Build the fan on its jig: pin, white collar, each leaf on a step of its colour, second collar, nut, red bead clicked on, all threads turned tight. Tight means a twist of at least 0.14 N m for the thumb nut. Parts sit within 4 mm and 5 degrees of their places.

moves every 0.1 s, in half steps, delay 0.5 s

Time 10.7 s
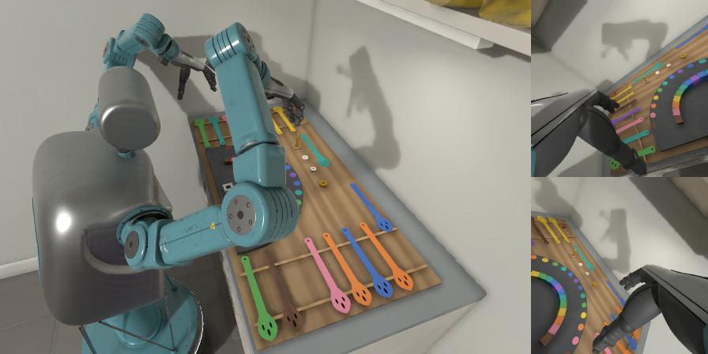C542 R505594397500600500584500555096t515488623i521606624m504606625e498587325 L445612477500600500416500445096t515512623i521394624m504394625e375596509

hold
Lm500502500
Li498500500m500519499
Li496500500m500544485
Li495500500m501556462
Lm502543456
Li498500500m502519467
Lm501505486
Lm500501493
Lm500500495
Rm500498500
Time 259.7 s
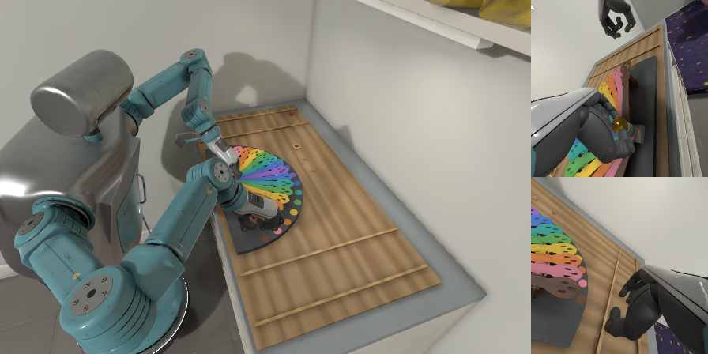C542 R498649365500600500600500505013t517527607i517567608m506543574e447603295 L470662427500600501423500564011t518472606i518436608m507456567e437606514

L499502497500604500500m500499498
L499502497500610500500
L499500497500612500500
L497500497502612501500e556508414
L497500497503608499500t499497499i501506498e547490413
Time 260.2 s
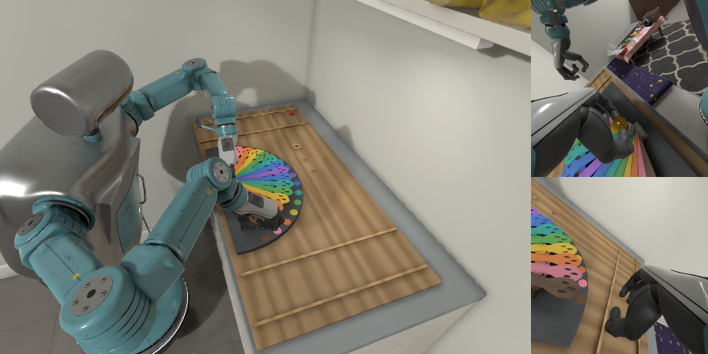C542 R498649365500600500600500505013t517527607i517567608m506543574e447603295 L471662427500600500494500600011t518472606i518436608m507456564e440618514

L496500499503578499500t500499499i501503499
L498500499503536499500t500501500i500499500
L501502503503478499500e493494517
L501500503503424499500t499502500i499498500
L500500504502396501500t499503500e452492584
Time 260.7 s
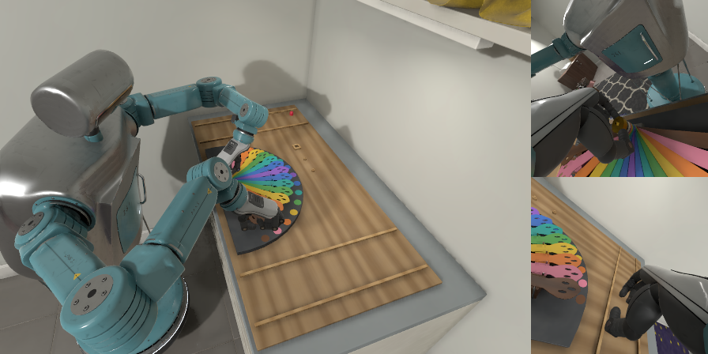C542 R498649365500600499600500505013t517527607i517567608m506543574e447603295 L470662426500600499574501567012t518471606i518436608m507455562e451624500

L501500503500388500500t499505500i499495499m500500501
L501500503500388500500t499505500i499495499m500501505e443478574
L501500503498388499500m500501506
L501500503498396499500t500501500i500499500m500500506
L499498502498404499500t500499500m499500506
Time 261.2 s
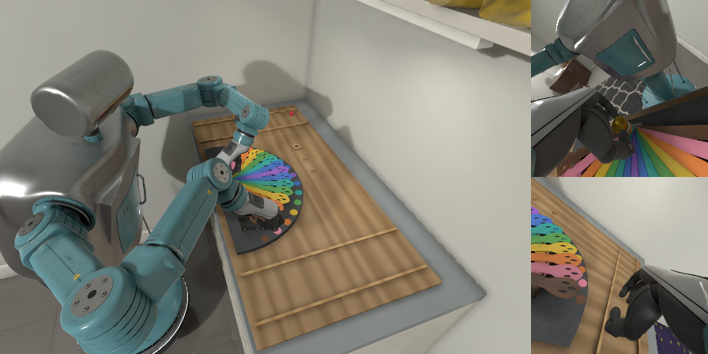C542 R498649365500600500600500505013t517527607i517567608m506543574e447603295 L470662426500600501559500581015t517474606i517433608m507455562e450622502

L497498501498410499500m499500506e478462511
L497500501498410499500
L499500502500410500500
L500500500500404500500
L500498500500398500500
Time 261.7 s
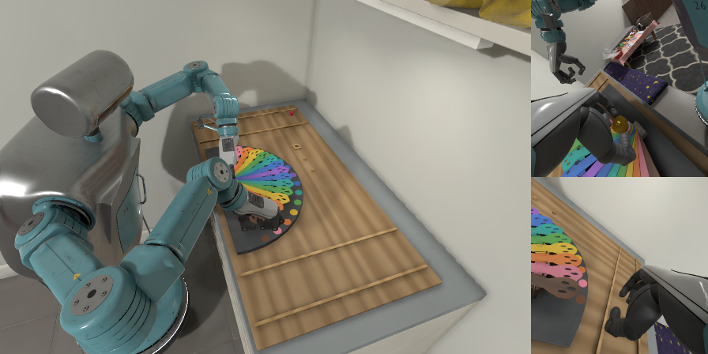C542 R498649365500600500600500505013t517527607i517567608m506543574e447603295 L471662427500600501467499594022t517478606i517429607m507456570e437615517

L500498500498392499500
L500500500498388499500i500501500
L498500499500388500500t500496500i500505500e553466390
Re502498501 L496500499502390501500e531434383
L496498500503420499500t501496500i501505500e510438409
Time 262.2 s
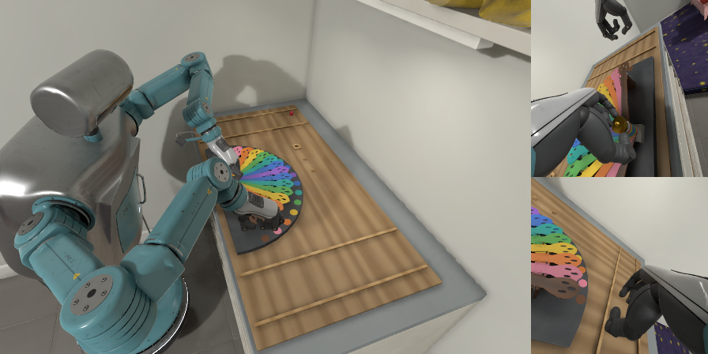C542 R498649365500600500600500505013t517527607i517567608m506543574e447603295 L470662427500600501407499536021t517477606i517429607m506456574e441607510

L499498502503462499500i501505500
Lt501498500i501505500
L500500500t500502500i500501500
L499500497500502500500t500500499i500501499m500500499
L501502498500532500500t499497498i500503498m501500497
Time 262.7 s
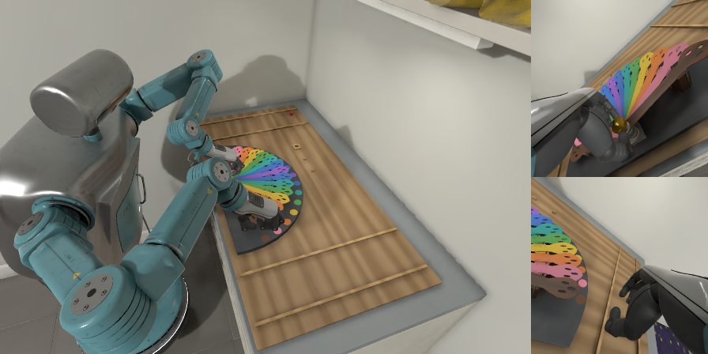C542 R498649365500600499600500505013t517527607i517567608m506543574e447603295 L470662427500600500413500451015t517474606i517433608m506456574e451598488

L502502501499576502500t500495498i501504498e476508572
L501500503499602502500m500500497
L502500501500610500500t500495499i501506498m500500497e453530608
L503500499500610500500m500500497
L503500499498608499500m500500497e446538588
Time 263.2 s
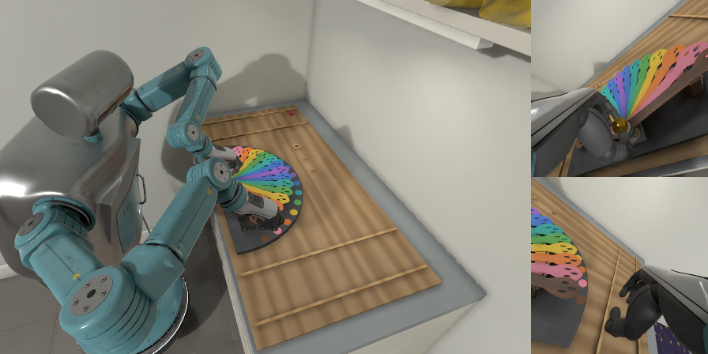C542 R498649365500600500600500505013t517527607i517567608m506543574e447603295 L470662427500600500416501446014t517474606i518435608m506456573e451594483

L503500499497600501500m500500497e453524565
L503500499497592501500
L503500499498588499500m500500497
L503500499500586500500
L503500497500586500500e520554499
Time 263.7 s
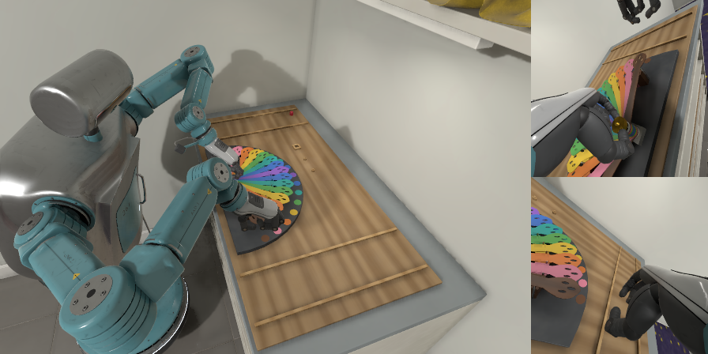C542 R498649365500600500600500505013t517527607i517567608m506543574e447603295 L470662427500600501410500544011t518472606i518436607m506456568e439602510

L501502496500590500500i501507498m500499498e536578484
L501502498500600500500
L499502497501608498500
L497502497501612498500
L497502497502614501500e558514420
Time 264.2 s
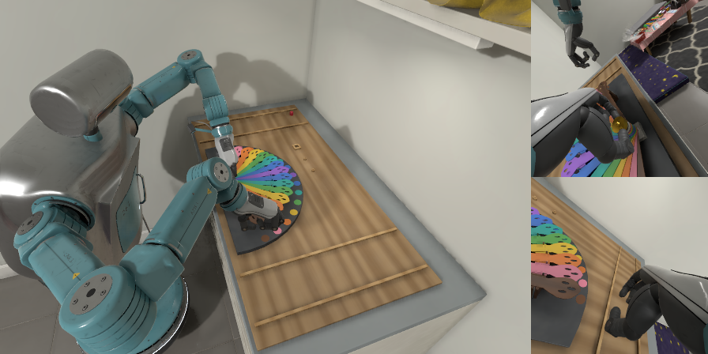C542 R498649365500600500600500505013t517527607i517567608m506543574e447603295 L471662427500600500470500595011t518472606i518435608m506456564e437611516

L496502499502614501500
L498500499502594501500t500498499i501504498e539492423
L498500499502554501500t500499500i500501500
L500500500503502499500t500501500i500499500
L501502503503448499500t500502500i500499500e478494545
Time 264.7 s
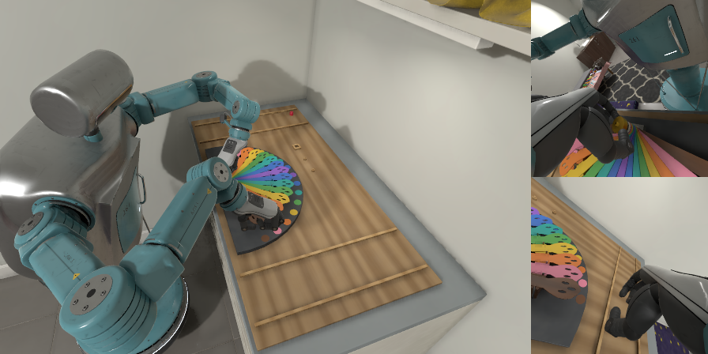C542 R498649365500600499600500505013t517527607i517567608m506543574e447603295 L471662426500600499561501579012t518472606i518436608m506455563e450622502

L501502503503410499500t499503500i500498499
L501500503500396500500t499503501i499498500
L501500503500396500500t499506500i499494500m500501504e446484577
L501500503500396500500t499504500i499496500m500502507
L501498503498398499500t500502499m500502507
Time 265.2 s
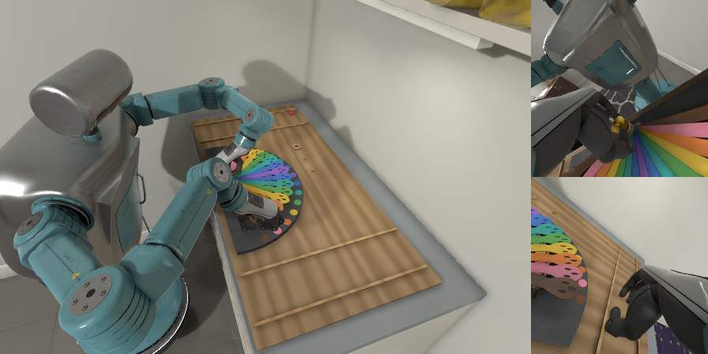C542 R498649365500600500600500505013t517527607i517567608m506543574e447603295 L470662426500600499584501554013t518472607i517434608m506455563e455621493

L499498502498404499500t500499500m500500506e454460540
L499500502498408499500m500500505
L497500501500410500500
L499500502499412502500e500484496
L500498500500408500500
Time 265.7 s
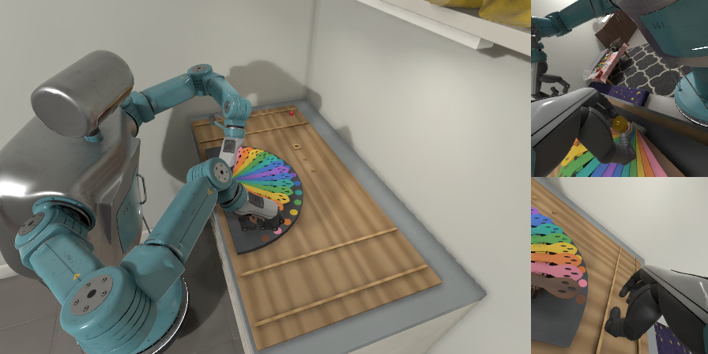C542 R498649365500600500600500505013t517527607i517567608m506543574e447603295 L471662427500600501497499600021t517478607i517429608m506457569e440616514

L500500500498404499500i500501500
L500498500499400497500t500496500i501505500
L499498502500396500500
L500498500500420500500t500496500i501505500
L500500500501462498500t500497500i500505500
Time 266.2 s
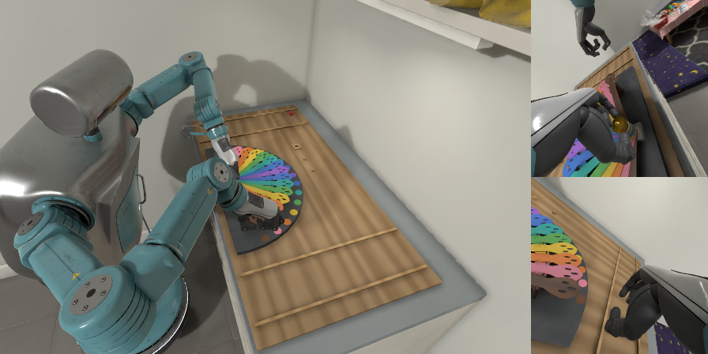C542 R498649365500600500600500505013t517527607i517567608m506543574e447603295 L470662427499600501425499566020t517477607i517429608m506457574e437608515

Li500505500
Lt500502499i500501499
Lt500500498i500502498m500500499
Lt500497498i501504497m500500497
L501500498499526502500t501495498
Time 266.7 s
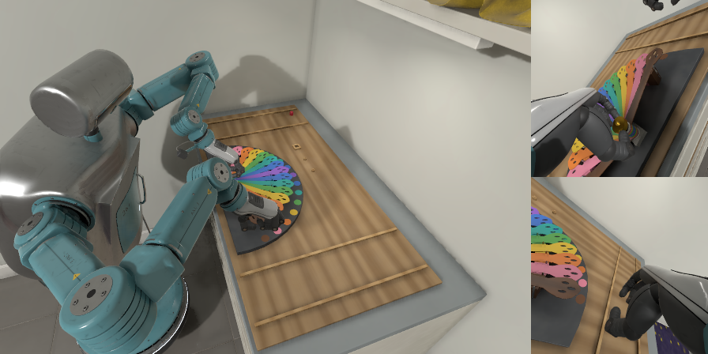C542 R498649365500600500600500505013t517527607i517567608m506543574e447603295 L470662427500600500400500500013t517473607i518434608m506457574e447603501

L501500498499566502500t501494499i501505499m500500497
L502500501499592502500i501506499m500500497e450530577
L502500501500600500500i501506498m500500497
L501500498498598499500m500500497
L501502498498594499500m500500497
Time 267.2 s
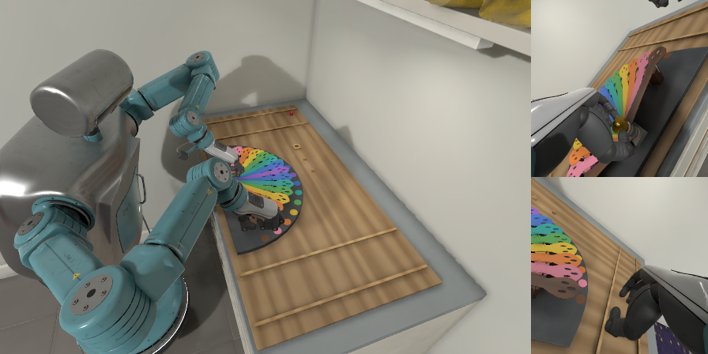C542 R498649365500600500600500505013t517527607i517567608m506543574e447603295 L470662427500600500400500502012t517473606i518436607m506457572e447603500

L503502499500592500500
L503500497500590500500t499496498m500500497
L501500496500590500500e526542482
L499502497500596500500
L499502497500602500500m500499499
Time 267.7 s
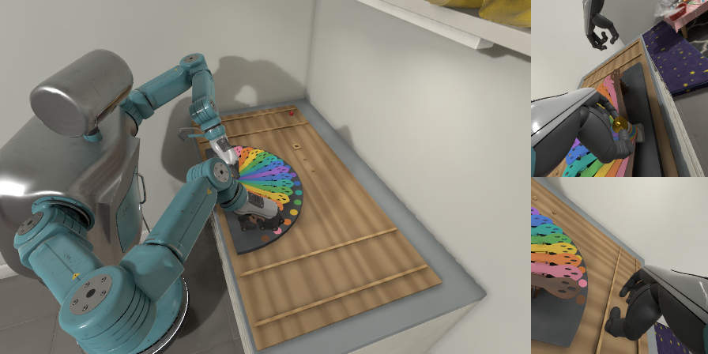C542 R498649365500600500600500505013t517527607i517567608m506543574e447603295 L470662427500600500440500580011t518472606i518436608m506457567e436612517

L499500497500604500500
L497500497500604500500e555512427
L496502499501604498500
L498500499501600498500t499497498m500499499e544492421
L498500499503570499500t499499499i500502499
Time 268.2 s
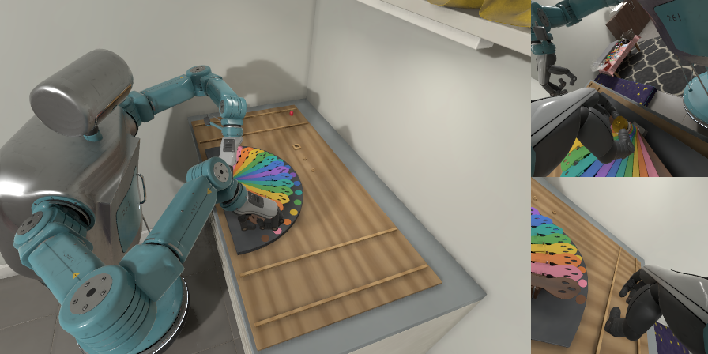C542 R498649365500600499600500505013t517527607i517567608m506543574e447603295 L471662427500600500521500598011t518472606i518436608m506457564e444621510

L498500499503530499500t500501500i500499500m500501500
L499500502503472499500t500502500i500499500m500501501
L503500503503420499500t500502500i500499500e466492564
L503502503500394500500t500503500i500498500
L501500503500388500500t499505500i499494499m500500501e443484583
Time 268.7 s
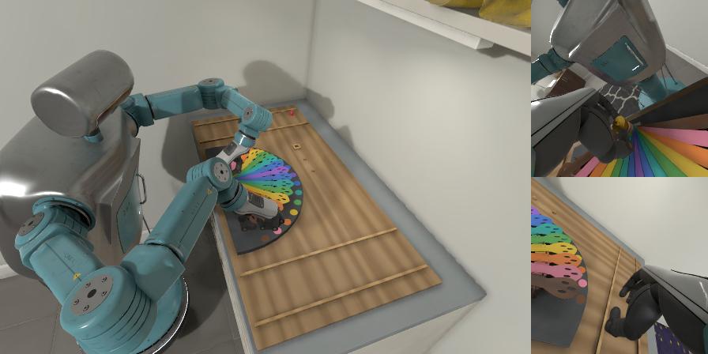C542 R498649365500600500600500505013t517527607i517567608m506543574e447603295 L470662426500600499587501549012t518471606i518436608m506455563e455622493

L501500503500388500500t499505500m500501505
L501498503498390499500t499503500m500501507e443466561
L499500502498398499500t499500500i500499500m500501507
L499500502498406499500m500499506
L499498502498410499500t500499500
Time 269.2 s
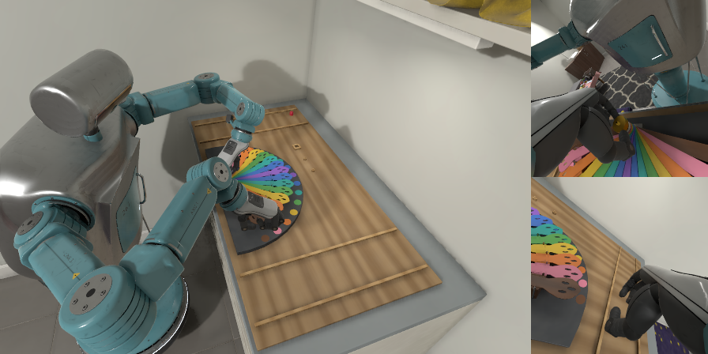C542 R498649365500600500600500505013t517527607i517567608m506543574e447603295 L471662426500600501539499592017t518476606i517432608m506456564e446621507

L497498501500410500500
L497500501500410500500
L499500502498404499500
L499498502498396499500
L500498500498392499500
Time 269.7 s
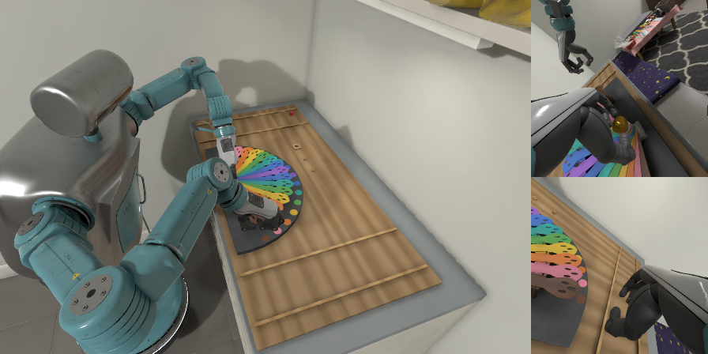C542 R498649365500600500600500505013t517527607i517567608m506543574e447603295 L471662427500600500451500587021t517478606i517428607m506457573e436612517

L501500498500390500500t500499500i500501500e560468399
L498500499500388500500t500495500i500505500e553468388
Re502500501 L496500499502390501500e534446387
L498500499502424501500i501505500e513450419
L500498500503468499500i501505500
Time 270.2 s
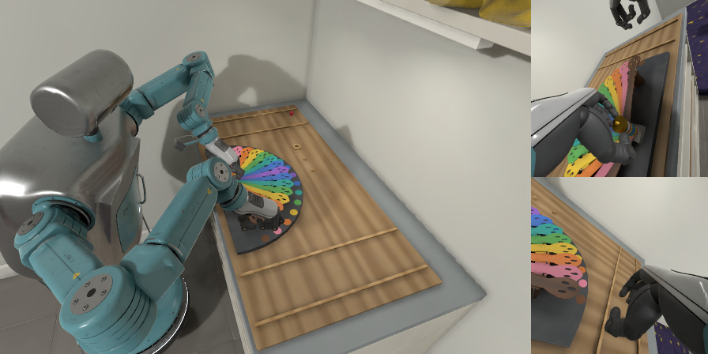C542 R498649365500600499600500505013t517527607i517567608m506543574e447603295 L470662428500600500403500526021t517477606i517428607m506456574e441606510

hold
Lt500502500i500501500
L500500500499502502500t500499499i500501499m500500499
L500502500499536502500t500496498i500503498m500500497
L502502501499578502500t501495498e474510576
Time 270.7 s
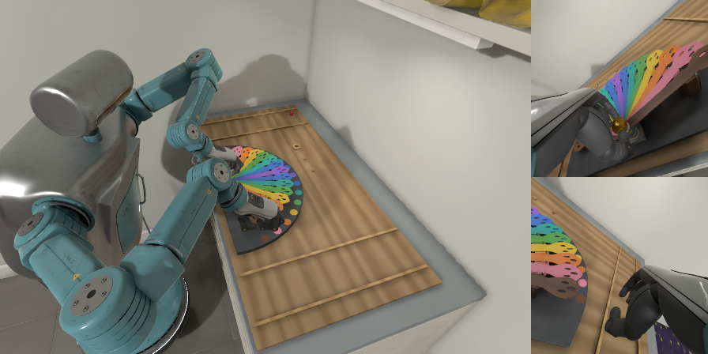C542 R498649365500600500600500505013t517527607i517567608m506543574e447603295 L470662427501600500416501445013t517473607i518434608m506456574e452595484

L502500501500604500500t501494498i501506498m500500497
L502500501500610500500m500500497e451528607
L503500499498610499500m500500497
L501500498498606499500m500500497
L503502499498600499500m500500497e455524560
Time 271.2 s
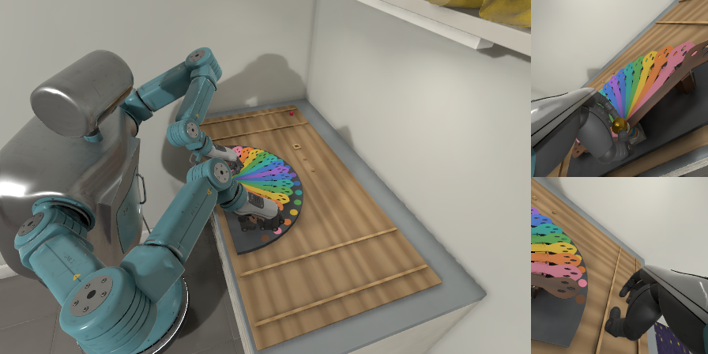C542 R498649365500600500600500505013t517527607i517567608m506543574e447604295 L470662427499600500405500469012t517472606i518435607m506456571e449596491

L503500499499592502500
L503500499500586500500m500500497
L503502497498584499500
L503500499500584500500e520560499
L501500498500592500500m500499498e537580482
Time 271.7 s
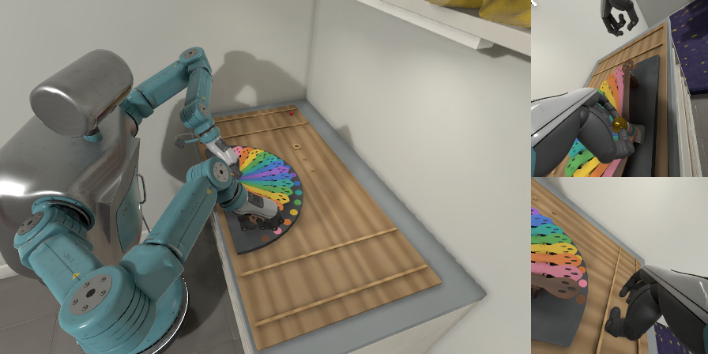C542 R498649365500600500600500505013t517527607i517567608m506543574e447603295 L470662427500600500421500561011t518471606i518436607m507456567e437604514

L501502498500602500500
L499502497500608500500
L497502497500612500500
L497502497502612501500e556512419
L499502497503612499500e553494411
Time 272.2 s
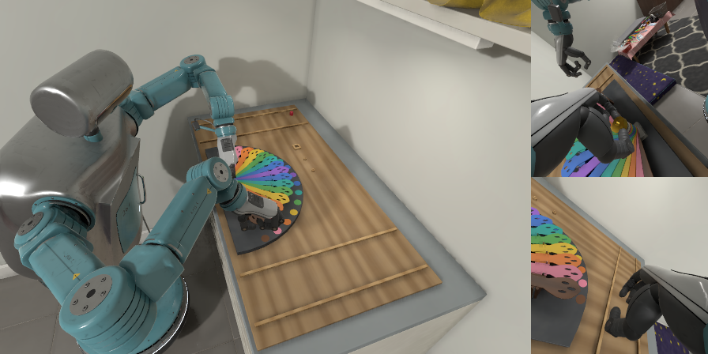C542 R498649365500600500600500505013t517527607i517567608m506543574e447603295 L471662427500600500479500598011t518471606i518435608m507456564e437612516

L498500499503590499500t499498499i500503499
L498500499503550499500t500501500i500501500
L500500500503498499500i500499500e501492498
L501502503503444499500t500502500i500499500e478492545
L503502503502410501500t500502500i500498500
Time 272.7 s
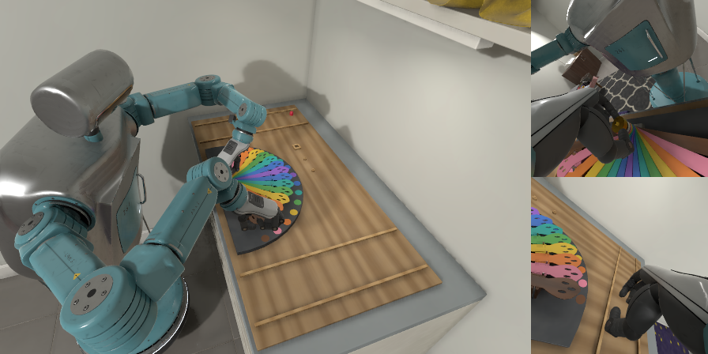C542 R498649365500600499600500505013t517527607i517567608m506543574e447603295 L470662426500600499577501564012t518471606i518435607m507455563e453622497

L501500503500400500500t500503501i500497500e452492578
L501498503500398500500t499505501i499495500m500501504
L501500503500398500500t498505500m500501506e446476565
L501500503498400499500t499502500
L499500502498404499500m500500506
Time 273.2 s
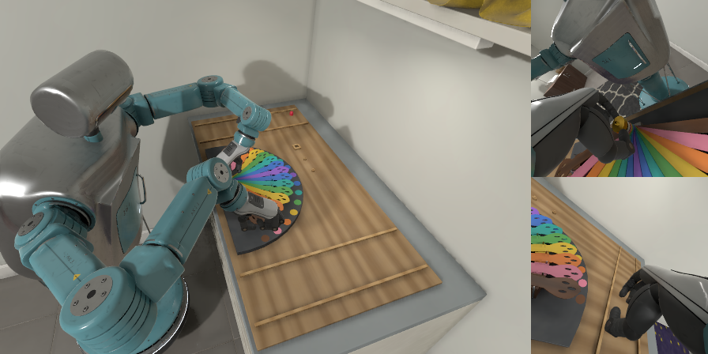C542 R498649365500600500600500505013t517527607i517567608m506543574e447603295 L471662426500600500566500575015t518473606i517433608m507455563e451621500

L497498501498408499500t500499500m500500506
L497498501500410500500e482462508
L499500502500410500500e498472495
L500500500498406499500e516486481
L500500500498400499500t500497500i500503500m500500501
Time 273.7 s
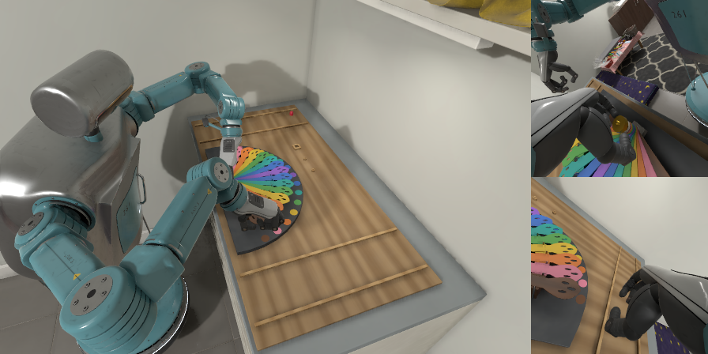C542 R498649365500600500600500505013t517527607i517567608m506543574e447603295 L471662427500600501481499598021t517478607i517428608m507456569e438615516

L500498500498396499500t501495500i501505500
L500498500500404500500i501505500
L500498500500438500500i501505500
Li501505500
Lt499503500i500505500
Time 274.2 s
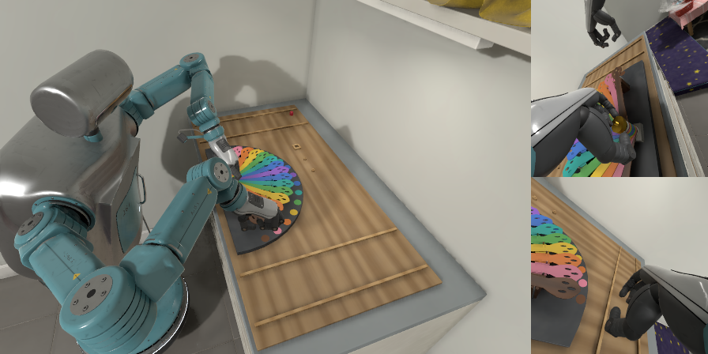C542 R498649365500600500600500505013t517527607i517567608m506543574e447603295 L470662427500600500414500550020t517477607i517429608m506456574e439609513

Lt499501499i500501499m500500499
Lt500497498i500502498m500500497
Lt501494497i501503497
Lm500500497
Lt500495498i501506498m500500497
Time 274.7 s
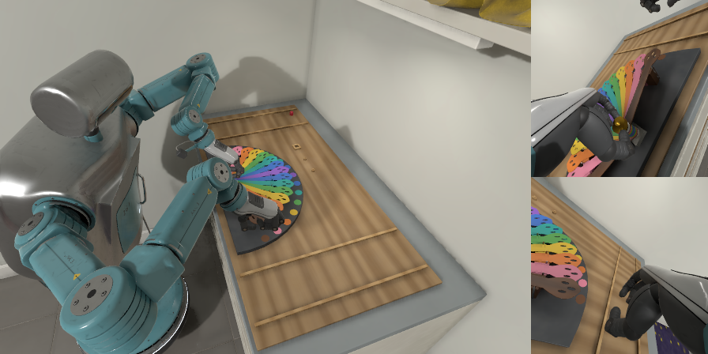C542 R498649365500600500600500505013t517527607i517567608m506543574e447603295 L470662427500600500400500506014t518474607i518436608m507456574e446605503

L500500500500524500500t500496499m500500497
L503502499500564500500m500500497e465520555
L502502501500592500500m500500497
L502500501500600500500
L503500499498598499500m500500497
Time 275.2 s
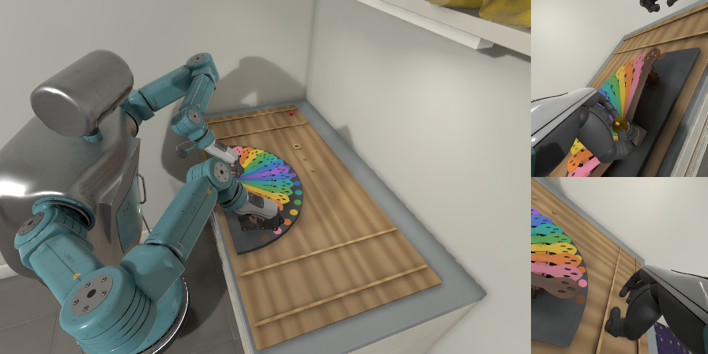C542 R498649365500600500600500505013t517527607i517567608m506543574e447603295 L470662427500600500400500507012t518472605i518436607m507456571e446605502

L503500497498594499500e483520521
L503500499500592500500m500500497
L501502498500594500500e520542488
L501502498500600500500
L499502497500604500500
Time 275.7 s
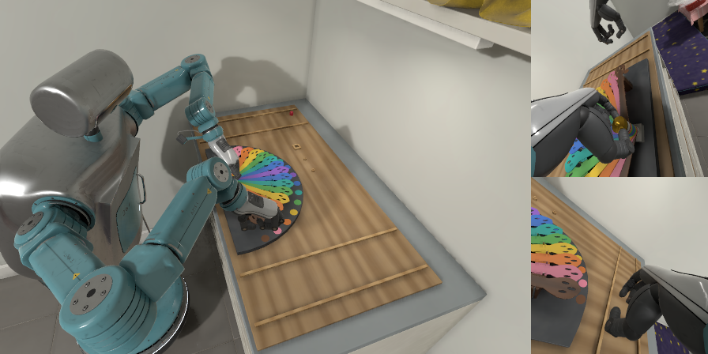C542 R498649365500600500600500505013t517527607i517567608m506543574e447603295 L470662427500600501426499567011t518472606i518436608m507456567e438610514

L500502496500606500500
L499500497500608500500
L497500497500606500500i501506498m500499499e553508420
L497500497501578498500t499499499i500503499
L498500499503536499500t500501500i500499500m500501500
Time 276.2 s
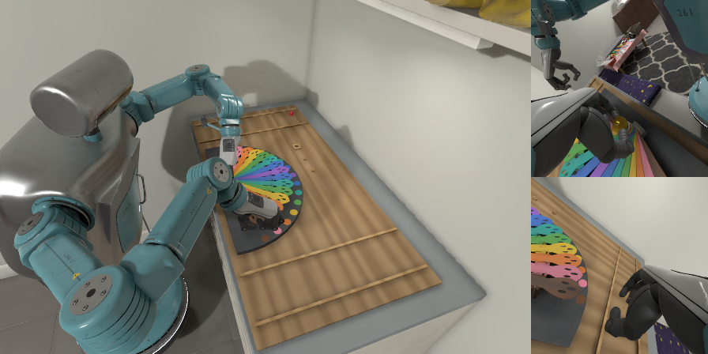C542 R498649365500600500600500505013t517527607i517567608m506543574e447603295 L471662427500600500513500599011t519471606i518436608m507456563e442621512

L499502502503482499500m500501501
L501502503503434499500t500502500i500498500
L501500503502410501500t500503500e456488568
L501500503500404500500t499505500i499495499
L501500503500404500500t498505500i499495499m500500505
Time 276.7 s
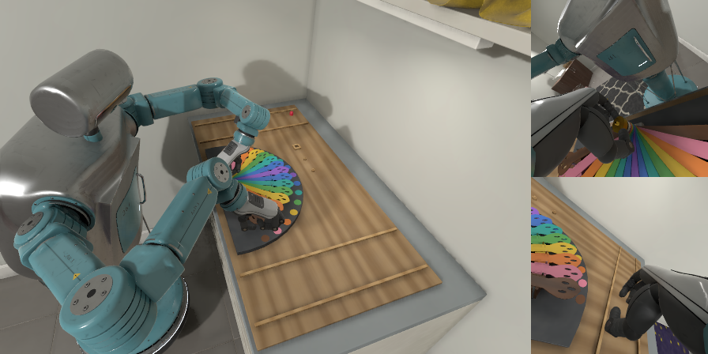C542 R498649365500600500600500505013t517527607i517567608m506543574e447603295 L470662426500600499576501566012t519472606i517435608m507455563e452624498

L500500504498406499500m500500506
L499498502498408499500t499501500i500499500m500500506e463468535
L499498502500408500500t500499500m500500507
L499500502499408502500t501495500i501505500
L499500502498408499500
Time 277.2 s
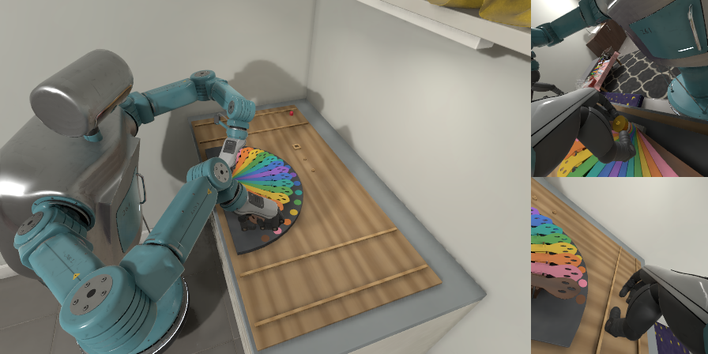C542 R498649365500600500600500505013t517527607i517567608m506543574e447603295 L471662427500600501511499599019t518477606i517430607m507456564e442621512

L500498500498432499500t500496500i500505500
L501498498498466499500i500504500
L502500501t500498500i500504500
Lt499503500i500502500
Lt500500499
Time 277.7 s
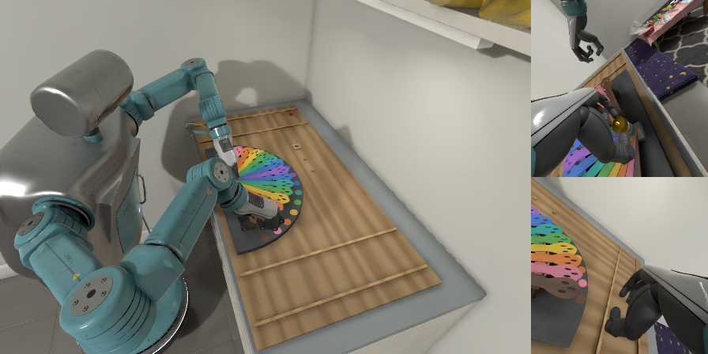C542 R498649365500600500600500505013t517527607i517567608m506543574e447603295 L471662427500600501440499580018t517476606i517431607m507457574e437615517

Lt500497499i500502499m500500497
L500500500500502500500t501495498i501504498
L500500500500516500500m500500497
L500500500500534500500t500495499i501506498m500500497e490500509
L500500500500532500500m500500497
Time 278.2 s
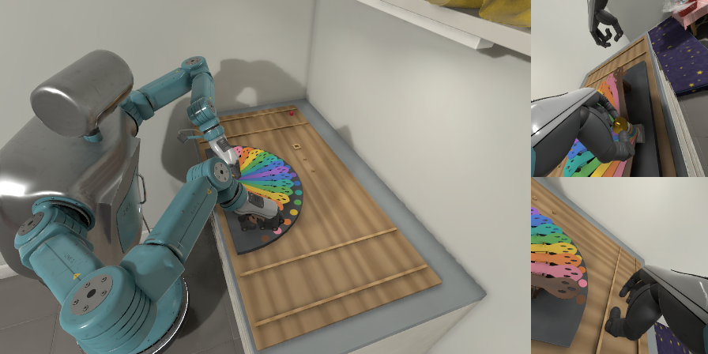C542 R498649365500600500600500505013t517527607i517567608m506543574e447603295 L471662427500600500423500564014t517475607i518435608m507457574e438613515

Li501507498m500500497
L501500498m500500497
Lt500496498m500500497
hold
Lt500495497i501507497m500500497
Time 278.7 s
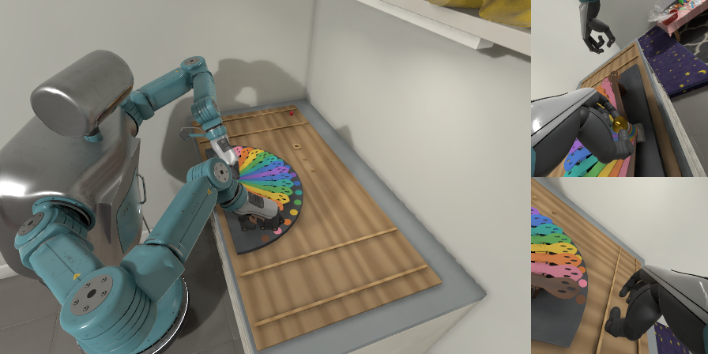C542 R498649365500600500600500505013t517527607i517567608m506543574e447603295 L471662427500600500436500576011t518472606i518436607m507456569e436613517

Lt500490495i502512494m500499498
Lt500485493i503516491
Lm500499499
Lt501484493i504517491
hold
Lm500500499
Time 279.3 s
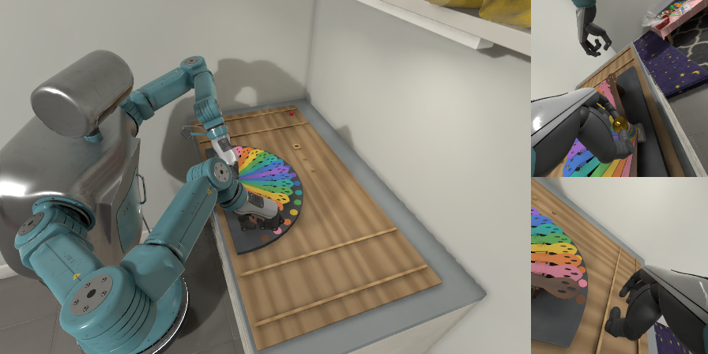C542 R498649365500600500600500505013t517527607i517567608m506543574e447603295 L471662427500600500436500577011t518472606i518436608m507456565e436613517

L500500500500502500500
L500500500500510500500
L500500500500520500500
L500500500500526500500
L500500500500528500500
L501500498500528500500
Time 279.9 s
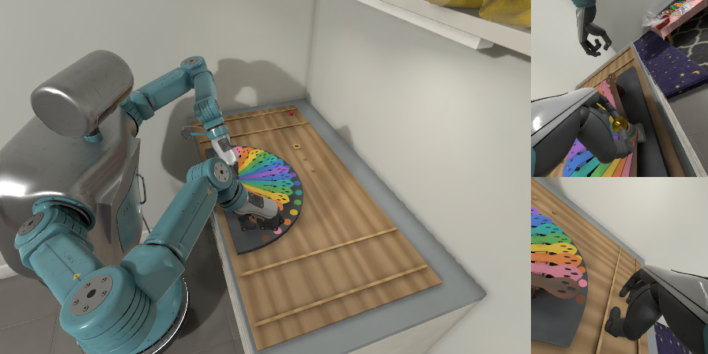C542 R498649365500600500600500505013t517527607i517567608m506543574e447603295 L471662427500600500437500577010t518471606i518437607m507455563e436613517

L501500498500528500500
L501500498500528500500
L500500500500528500500
L500500500500528500500
L501500498500528500500
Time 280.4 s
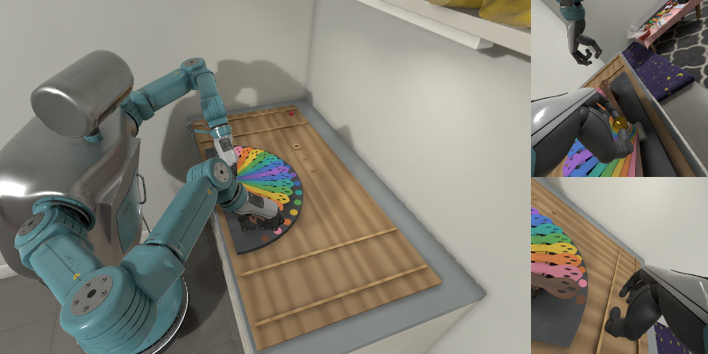C542 R498649365500600500600500505013t517527607i517567608m506543574e447603295 L471662427500600500453500588010t518471606i518437607m507455563e436614517

L501500498500528500500
L499500497500528500500e511502489
L498500499500528500500
L498500499500528500500
L500500500502528501500
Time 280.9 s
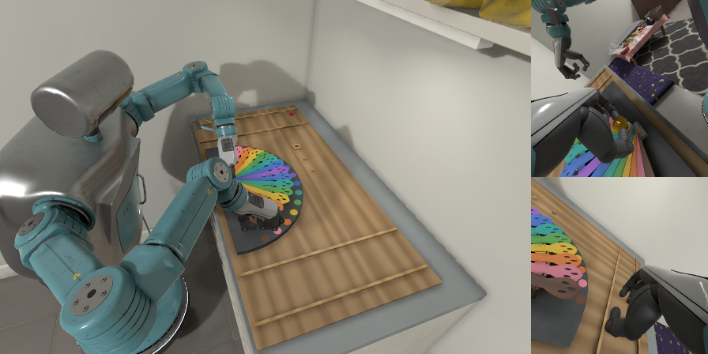C542 R498649365500600500600500505013t517527607i517567608m506543574e447603295 L471662427500600500480500598010t519471606i518437607m507455563e438618516

L501500498502528501500
L499500497500524500500
L498500499500516500500t497484492
L500500500500510500500
L500500500500510500500
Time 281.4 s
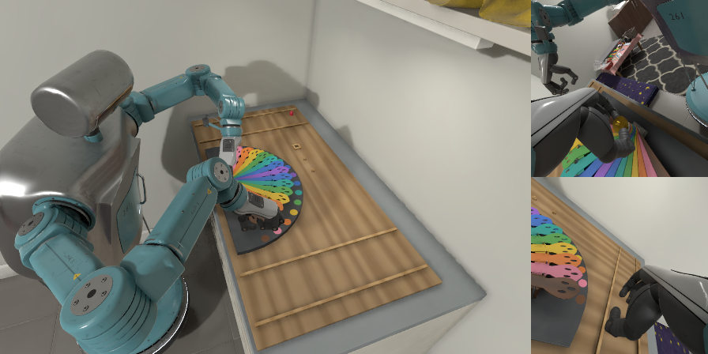C542 R498649365500600500600500505013t517527607i517567608m506543574e447603295 L471662427500600500505500600010t520471606i518437607m507455563e441619513

L500500500500510500500
L500500500500498500500
hold
hold
hold
